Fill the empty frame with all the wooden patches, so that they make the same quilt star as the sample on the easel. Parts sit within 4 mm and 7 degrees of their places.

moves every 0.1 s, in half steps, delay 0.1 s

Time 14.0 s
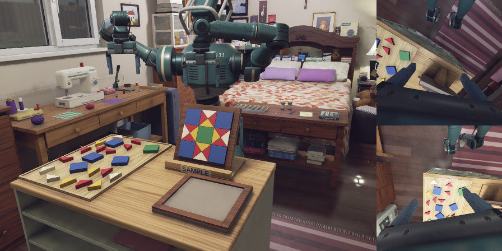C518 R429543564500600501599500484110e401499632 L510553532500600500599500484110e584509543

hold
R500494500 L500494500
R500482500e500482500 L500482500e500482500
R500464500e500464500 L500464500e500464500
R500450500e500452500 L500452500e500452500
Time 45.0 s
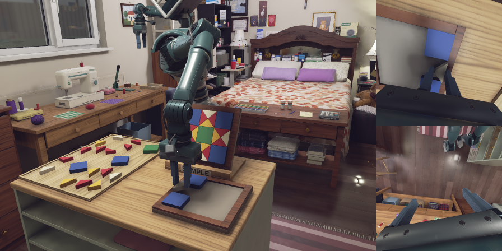C518 R428524712501600500488500401110e495480742 L491608438500600500411500546027e512505493

hold
L498502502
hold
hold
L498502500500500500510
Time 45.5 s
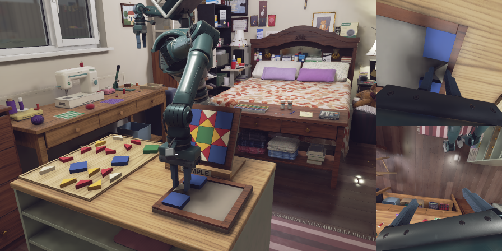C518 R428524712501600500488500401110e495480742 L491610438500600500411500546027e511507492

L498502500500500500507
L500502500
L502500500
hold
hold
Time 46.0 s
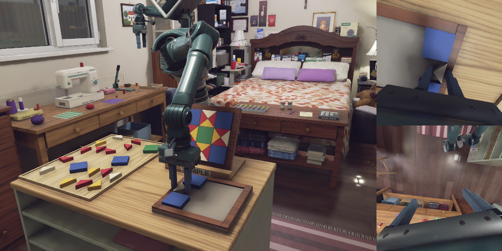C518 R428524712501600500488500401110e495480742 L490610438500600500411500546034e511507492

hold
L495482503e509492506
L488466510500500500503
L467464529
L448474546
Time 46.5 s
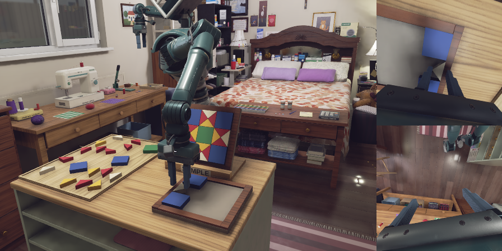C518 R428524711501600500488500401110e495481742 L489607439500600500411500546037e512505493

L429486559
L420492566500502500500
L413498573e470472499
L415500573
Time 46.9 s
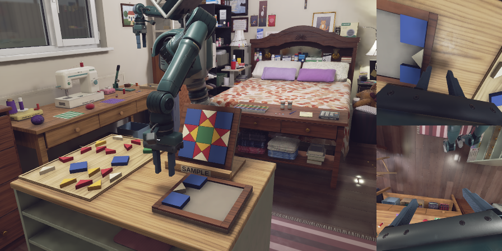C518 R428524712501600500488500401110e495481742 L478603449500600500411501546037e508496495

L415500573
L415500573502502500500
L415500573
L415500571
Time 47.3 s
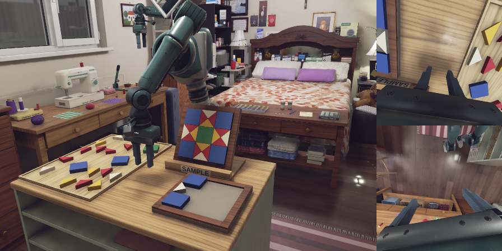C518 R428524712501600500488500401110e495480742 L458603466501600500412500547037e500491494

L415500571500502500500e459508489
L415500571e462518488
L413500573e462526486
L415502573500500502500e460534483
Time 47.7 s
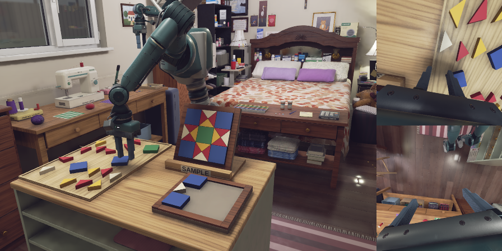C518 R428524712501600500488500401110e495480742 L443603479501600500413500549037e491493492

L415500571
L415500571500502500500
L415500573
L415500573
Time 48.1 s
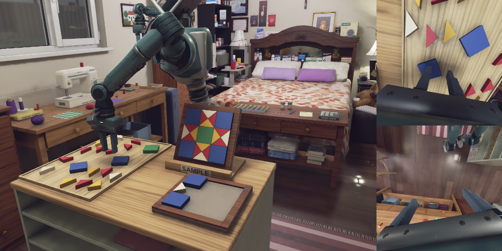C518 R428524712501600500488500401110e495480742 L423603496500600500413500549037e482501488

L415500571
L415502571500502502500
L418504570
L422506566
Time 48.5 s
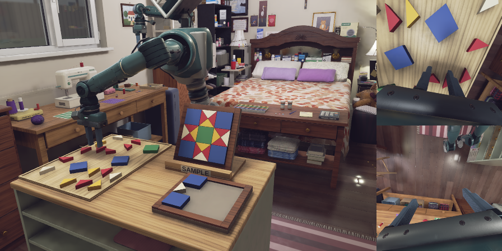C518 R428524712501600500488500401110e495480742 L406603511500600500413500550037e471520486

L434512556500502500500
L450520544
L469524527
L484522514
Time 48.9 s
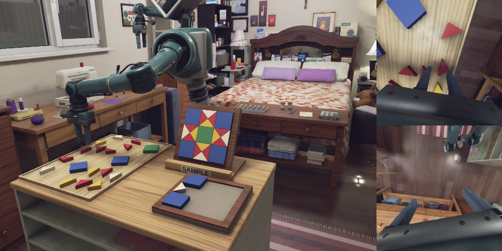C518 R428524712501600500488500401110e495480742 L392605523501600500414500551037e459538491

L495514503
hold
L500500500
hold
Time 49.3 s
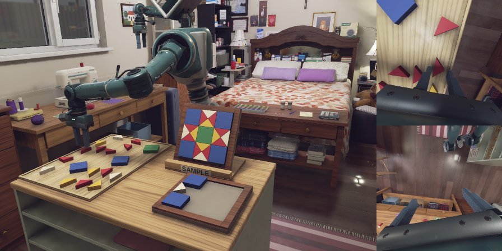C518 R428524712501600500488500401110e495480742 L390608525500600500414500551037e456542492

L500502500
L500510500500502500500
L500520500
L500518502
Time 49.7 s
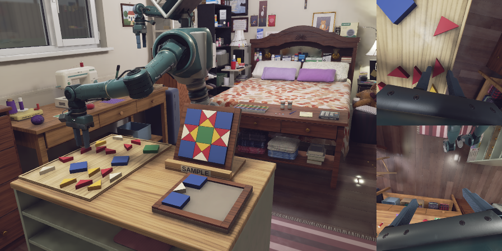C518 R428524712501600500488500401110e495480742 L390610525500600500414500552037e456542493

L500510500500500500485
L500506500
hold
hold
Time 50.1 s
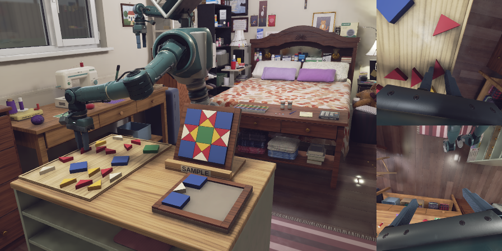C518 R428524712501600500488500401110e495480742 L390612525500600500414500552027e456543493

hold
L500484500500500500494
L505462497500498500500
L521446483500486500500
L544446465502472500500
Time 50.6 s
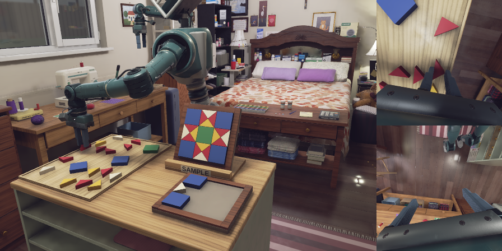C518 R428524712501600500488500401110e495480742 L390608525500600500414500551027e457541492

L568464446502466500500
L584480433500464500500
L591492428500464498500
L591496428500462500500e569384501
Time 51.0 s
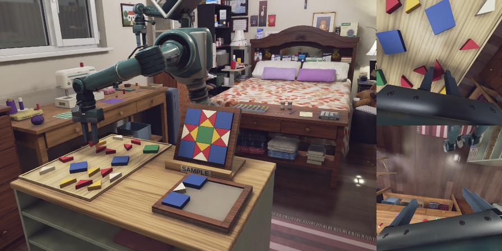C518 R428524712501600500488500401110e495480742 L402600515500600500405500531027e469523487

L591500428500464500500
L593500426500464500500
L593500426500464498500
L591500428500464498500
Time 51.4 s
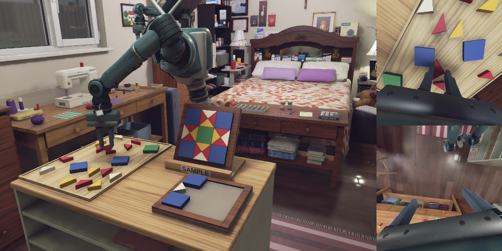C518 R428524712501600500488500401110e495480742 L424600498500600500400500502027e482501488

L591500428500464500500
L591500426500464500500
L591500428500464500500
L591500428500464498500e544488513
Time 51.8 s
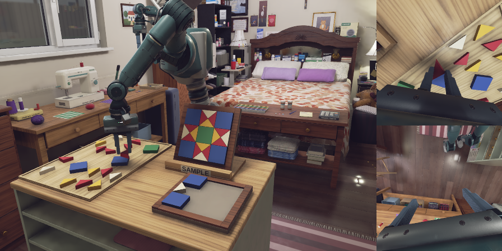C518 R428524712501600500488500401110e495480742 L443600482500600500403500476027e491489493

L593500426500464498500
L593500426500464500500
L593500426500464500500
L591500428500466500500
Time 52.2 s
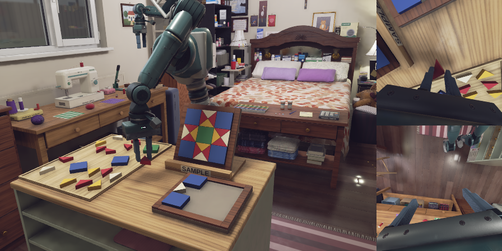C518 R428524712501600500488500401110e495480742 L462600467500600501413500451027e500488496

L591500428500466498500e538518504
L591500428498464498500e536524502
L589502429498462500500
L584504435500464500500
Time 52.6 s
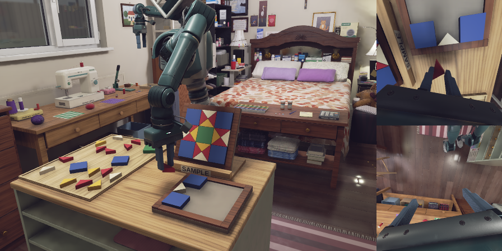C518 R428524712501600500488500401110e495481742 L479600454500600501426500433027e508491497

L570510445500466500500
L556516456500466498500
L535522471498470498500
L519520485498478500500
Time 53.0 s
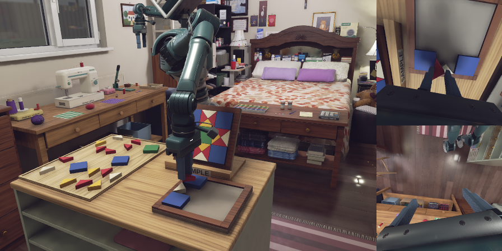C518 R428524712501600500488500401110e495481742 L495603441500600501448501415027e512498495

L505514495
L502504498
hold
hold
L502502498
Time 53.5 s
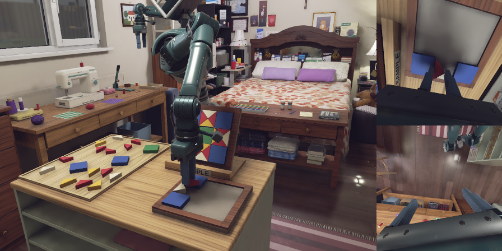C518 R428524712501600500488500401110e495481742 L496605440500600500454500411027e511500494

L502508498
L502516498
L500520500
L497514504
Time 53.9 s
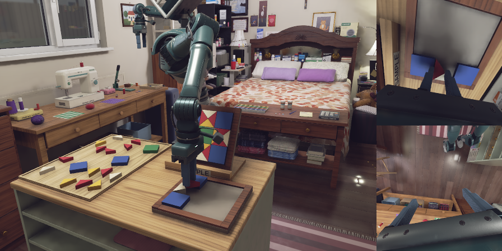C518 R428524712501600500488500401110e495481742 L497607439500600500454500411027e511501494

L495506505
L497502504
L500502502
L500502500
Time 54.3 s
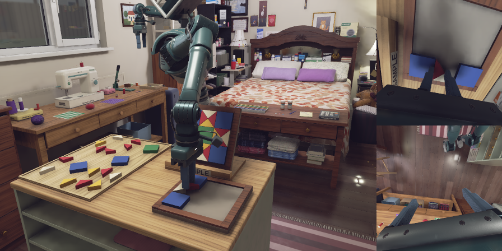C518 R428524712501600500488500401110e495481742 L496609440500600500454500411027e510502493

L500502500500500500510
L500500500500500500507
hold
hold
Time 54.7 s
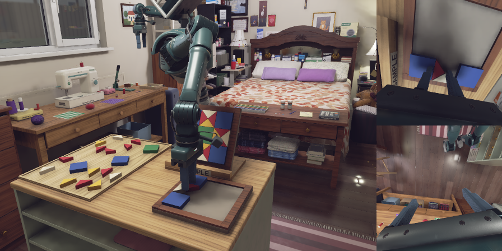C518 R428524712501600500488500401110e495481742 L496609440500600500454500411034e510502493

hold
hold
L493484505500504500500
L486470512500508500532
L469470529500518500500e504466513
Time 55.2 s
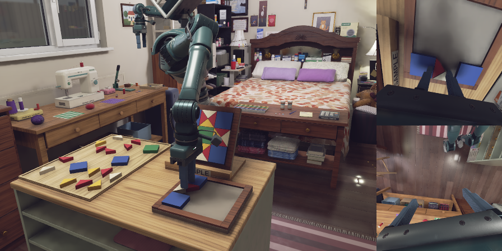C518 R428524711501600500488500401110e495481742 L495607441500600500452500412034e510501494

L448480546500528500500e498466512
L431488560500532500500e487464508
L422494568500534500500e475466504
L420498570500532500500e469472501
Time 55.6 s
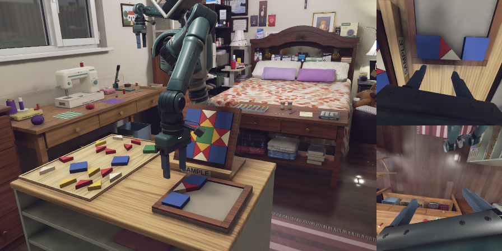C518 R428524712501600500488500401110e495480742 L484603451500600500436500423066e509494496

L419500572502532500500e466480498
L419500572502532500500e464480498
L420500570500534500500e460484497
L419500572500534500500e458488495
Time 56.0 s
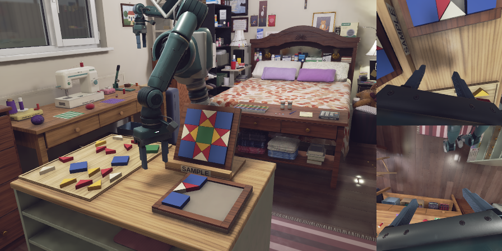C518 R428524712501600500488500401110e495480742 L467603466500600500420500440066e502488496

L419500572500532500500e459494493
L420500570500532500500
L420502570502532500500
L422504570502532500500
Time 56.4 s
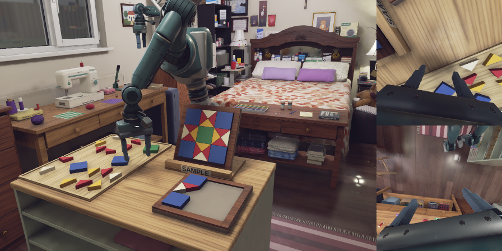C518 R428524712501600500488500401110e495480742 L453603479500600500409500458066e493486495

L426506567500532500500
L438514555500532500500
L453520541500532502500
L472522524500526502500
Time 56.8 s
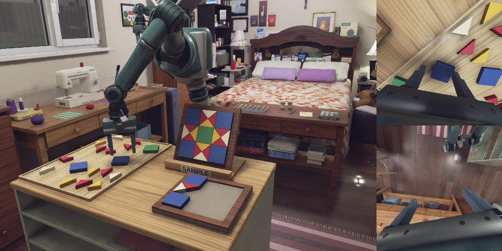C518 R428524712501600500488500401110e495480742 L436605494501600500401501484066e485491492

L486520514500518500500
L495514505502510500500
hold
hold
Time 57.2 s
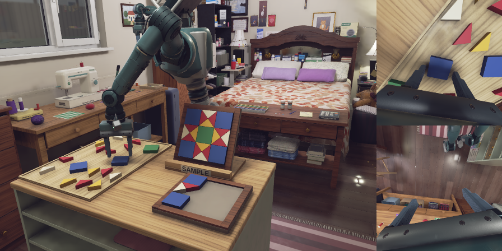C518 R428524712501600500488500401110e495480742 L433608496500600500400500495066e481495490

hold
hold
L498510498
L498520498
L500522500
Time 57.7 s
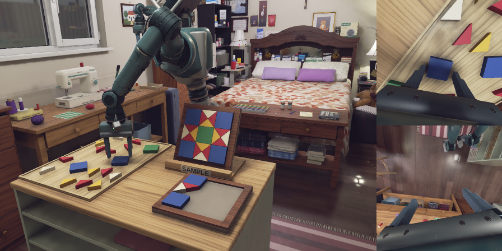C518 R428524712501600500488500401110e495480742 L433609496500600501400500495066e481496490

L500514500500500500485
L500506500
hold
L500502500
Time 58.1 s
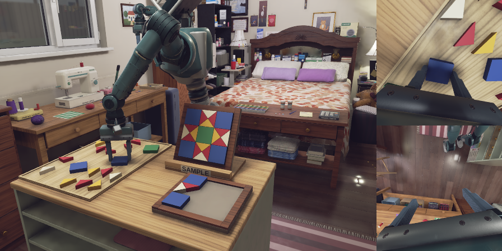C518 R428524712501600500488500401110e495480742 L433612496500600501400500495057e480498489

hold
L500502500498500500494
hold
L500502500500500500500
hold
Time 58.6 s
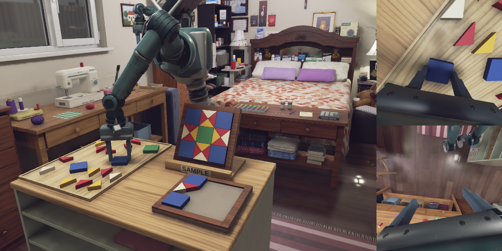C518 R428524712501600500488500401110e495480742 L433612496500600500400500495056e480498489

hold
L500482500
L505462497
L523446485500506500500e536456518
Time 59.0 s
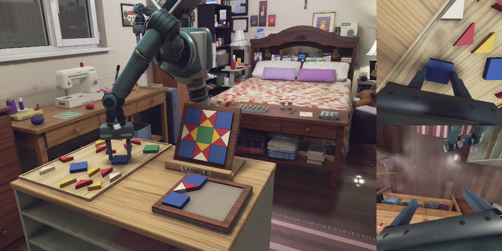C518 R428524711501600500488500401110e495480742 L433610496500600500400500495056e480497489

L545446473500512500500e549448524
L570460455500514500500e556450528
L588478444500514500500
L595494439502512500500
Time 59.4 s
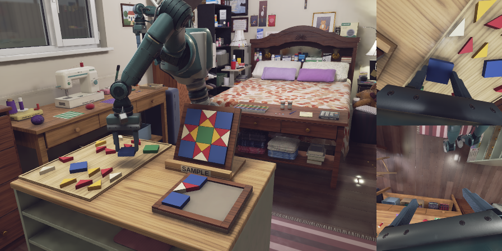C518 R428524712501600500488500401110e495480742 L444600489500600500400500503056e489487494

L598498437500514500500
L600500437500514500500
L598500437500514498500e566508515
L598500437500514498500
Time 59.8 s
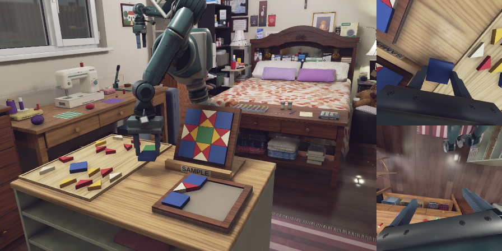C518 R428524712501600500488500401110e495481742 L462600477499600500401499511056e501484498

L598500437500514500500
L599500439500514500500
L597500439498516500500
L598500437498516500500e555536513
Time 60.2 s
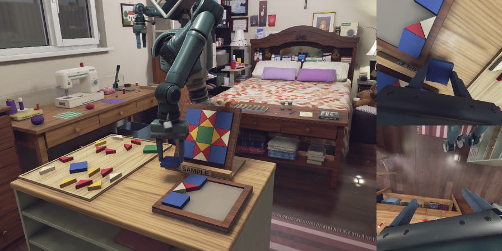C518 R428524712501600500488500401110e495481742 L485600463500600501402499522056e515488501

L598500437500514498500e553542513
L597500439500514498500
L597500439500514500500
L595502441498514500500
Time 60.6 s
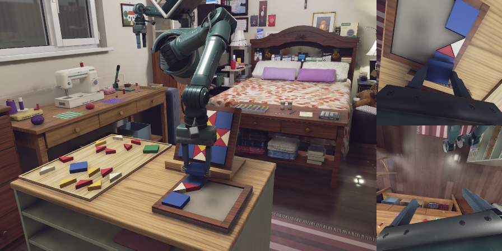C518 R428524712501600500488500401110e495480742 L505600450500600501405500532056e526497504

L591506442498514500500
L575512452498514500500
L557518463500514500500
L536520476500512498500
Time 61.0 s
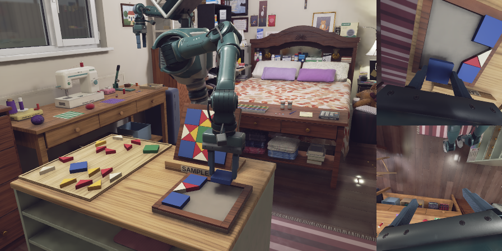C518 R428524712501600500488500401110e495481742 L523602439499600500409499541056e530507503

L516520486498508498500
L505514495
hold
L500500500500500500500
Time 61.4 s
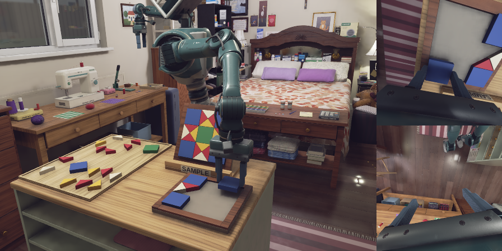C518 R428524712501600500488500401110e495480742 L526605436500600500411500546056e529513502

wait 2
L500502498
L503508496
L502518498
L500524498
L500520500
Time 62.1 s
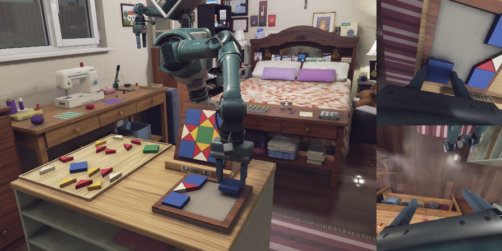C518 R428524712501600500488500401110e495480742 L526606436500600500411500546056e529515501

L504510501
hold
L502500500
hold
